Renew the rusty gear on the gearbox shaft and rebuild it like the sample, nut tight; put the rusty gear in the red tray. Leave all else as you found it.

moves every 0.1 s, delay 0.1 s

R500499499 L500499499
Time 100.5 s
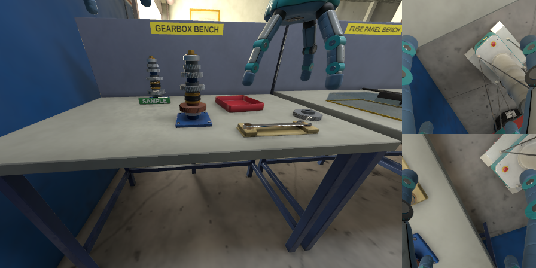C527 R532507312500600500411500455126t500427623i572500623m500572623r428500623e599428307 L463481304501600500589499546126t500573623i573500623m500427623r427500623e411440255

R500496499e503505504 L500496499
R500488499e507509508 L500488499e500495501
R501480499e509509510 L501479499e501489501
R500475499e508506510 L501475499e502485501
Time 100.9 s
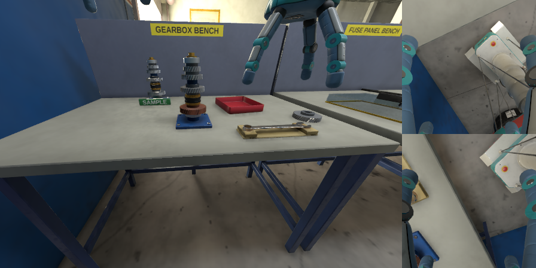C528 R532506312500600500411500455126t500427623i572500623m500572623r428500623e601434310 L463480304501600500589499546126t500573623i573500623m500427623r427500623e411441255

R500476499e506503509 L501476499e502484501
R500478499e505502508 L501478499e501484501
R500481499e503503509 L500481500e500485501
R500489499e502507509 L500489499e499490501
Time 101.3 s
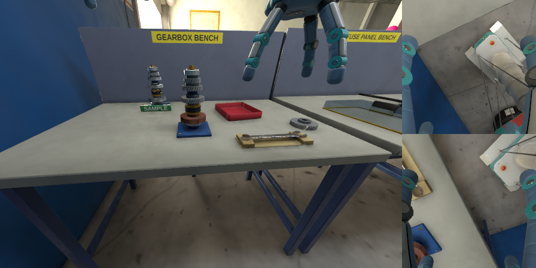C527 R532505312500600500411500455126t500427623i572500623m500572623r428500623e603443313 L463480304501600500589499546126t500573623i573500623m500427623r427500623e411443256

R500496499500500501500e501510506 Le499497501
R500499499
hold
hold
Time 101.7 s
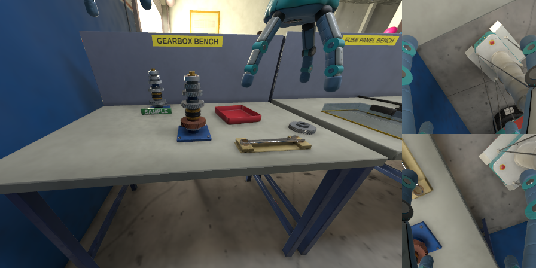C527 R532507312500600500411500455126t500427623i572500623m500572623r428500623e604449315 L463482304501600500589499546126t500573623i573500623m500427623r427500623e411444256

hold
B505500498
B518500493
B533500486
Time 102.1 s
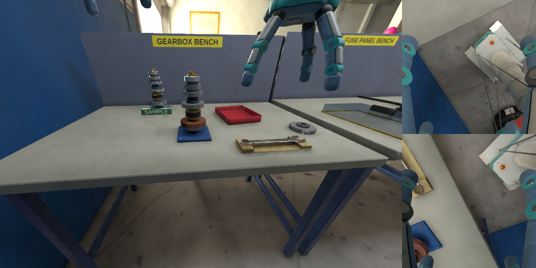C527 R532507312499600501411500455126t500427623i572500623m500572623r428500623e603449316 L463481304500600501589499546126t500573623i573500623m500427623r427500623e410444257

B544499479
L498501505 B548499476
R501499499 B546499479
B535498489
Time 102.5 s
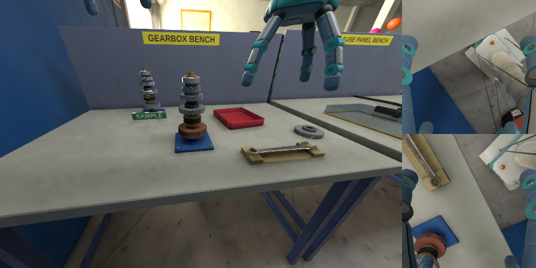C528 R532507312500600500411500455126t500427623i572500623m500572623r428500623e604449313 L463482304501600500589499546126t500573623i573500623m500427623r427500623e412444252

R501498497500500500500 B521497497
hold
hold
hold
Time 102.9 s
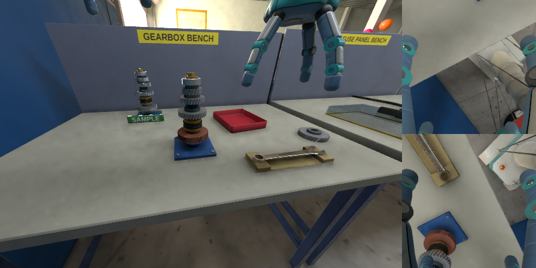C528 R532507312500600500411500455126t500427623i572500623m500572623r428500623e604449315 L463481304501600500589499546126t500573623i573500623m500427623r427500623e411444256

hold
hold
hold
R501498498
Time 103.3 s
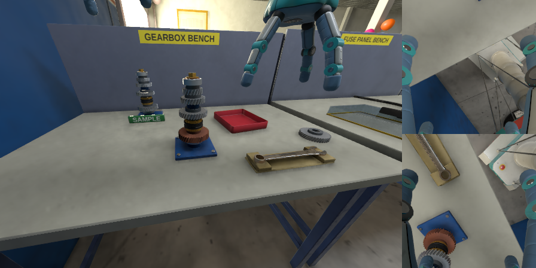C528 R532507312500600500411500455126t500427623i572500623m500572623r428500623e604449315 L463481304501600500589499546126t500573623i573500623m500427623r427500623e411444256

hold
hold
R500499500500499500500t500501500i499500500m500499500r501500500 L499499498 B500500500
R501501500500493500500t500509500i491500500m500491500r509500500 L494499494
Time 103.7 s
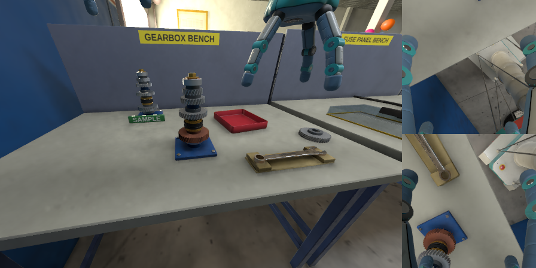C527 R532507312500600500411500455126t500427623i572500623m500572623r428500623e604449315 L463482304501600500589499546126t500573623i573500623m500427623r427500623e411444256

R502503501501486500500t500512500i488500500m500488500r512500500 L488498489
R503506502501476500500t500511500i489500500m500489500r511500500 L481498482
R504509503500468500500t500508499i490500499m500490499r510500499 L476498478
R504511505500462500500t500506500i490500500m500490500r510500500 L474499477
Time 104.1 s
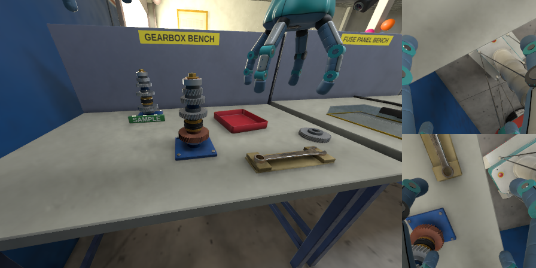C527 R533509313500600500426500433107t500440623i560500624m500560624r440500624e604450315 L457481299501600501589499546126t500573623i573500623m500427623r427500623e405444253

R504512506500458500500t500505500i489500500m500489500r511500500 L474499476
R505512506500456500500t500506500i488500500m500488500r512500500 L474499476
R505512506500456500500t500507500i489500500m500489500r511500500e505504499 L475499477
R505512506501456501500t500508500i495500500m500495500r505500500 L480498482
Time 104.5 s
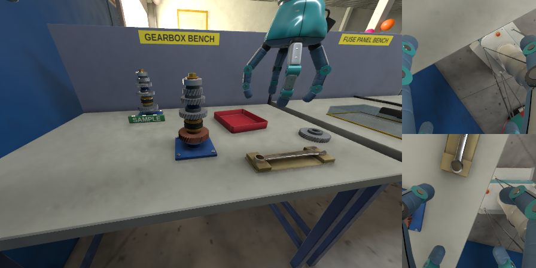C527 R535515316500600500479500402087t500447623i548500623m500548623r452500623e606454316 L445482289500600501589499546126t500573623i573500623m500427623r427500623e393445244

R504512506501456501500t500508500i495500500m500495500r505500500 L486498487
R505512506500456500500t500508500i496500500m500496500r504500500 L493498493
R505512506500456500500t500499500i494500499m500494499r506500499 L498499497
R505512506501456500500t500515497i473500493m500473493r527500493
